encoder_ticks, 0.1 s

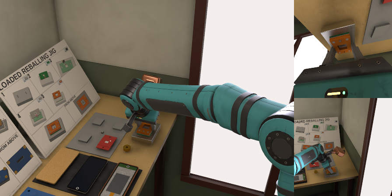R joints 20 14 98 -29 56 72, 758 -342 43, 10 -46 -88, 98 21 0, 49. Camera 227 511 800, 45 -72 -53, -85 -53 1
2271,2206,3162,1723,2683,2870,49

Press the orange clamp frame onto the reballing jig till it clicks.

2271,2206,3158,1730,2690,2863,64
